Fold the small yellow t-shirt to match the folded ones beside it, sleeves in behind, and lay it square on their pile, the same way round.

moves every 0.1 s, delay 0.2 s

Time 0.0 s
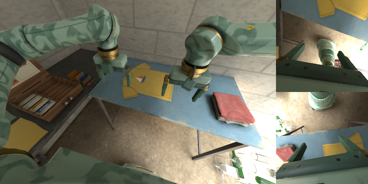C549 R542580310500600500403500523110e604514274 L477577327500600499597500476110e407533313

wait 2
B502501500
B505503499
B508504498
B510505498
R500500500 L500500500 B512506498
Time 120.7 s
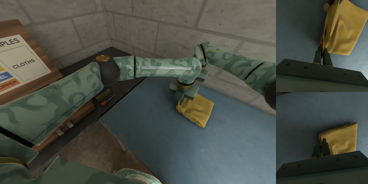C549 R580606347511599491576486437007e592542283 L556605321516599499576487437007e475547311

R501491498 L501490498
R501495499
R500498499
hold
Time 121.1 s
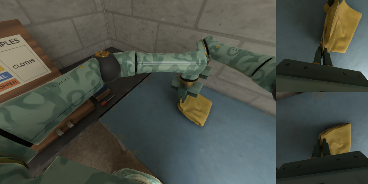C549 R580603347511599491576486437007e593540282 L557601320516599499577487437007e476544311

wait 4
R501496499 L501496498501500500500
R502492498501499501500 L503492497
R502489498 L503489497
R502489498501500501500 L503489497501500501500
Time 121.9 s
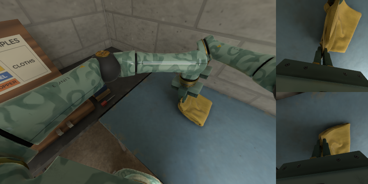C549 R580601346511599491576486437007e595539281 L557601320516599499576487437007e477543311

R502488498 L502488497
R502487497500500501500 L503487497
R502486497501500501500 L503486497501500501500
R502485498501500501500 L502486497
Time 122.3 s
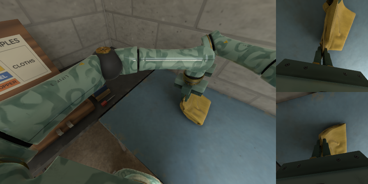C549 R581596346509599493577488437007e597536280 L559595319515599500577489437007e479540310

R502485498501500502500 L502485497501500501500
R502484498 L501484498501500501500
R502483497501500501500 L501483499501500501500
R501482497501500502500 L501482499501500501500
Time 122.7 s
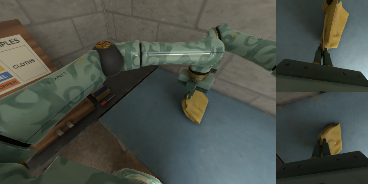C549 R582590345507600494577491437007e599532279 L560589318513599502577491436007e480535309

R501482498501500502500 L500482498501500501500
R500482499501500501500 L500483499501500502500
R499482499501501501500 L499482500502501502500
R499481499502502502500 L498481500502502501500
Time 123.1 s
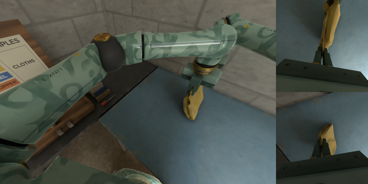C549 R583583344505600496577493437007e601528277 L560582317512599503577493436007e482530308

R499480498502504502500 L497480501502504501500
R498480499501506502500 L495481503502506502500
R497480500502507502500 L492480506502508502500
R496480500502508502500 L489480507502508502500
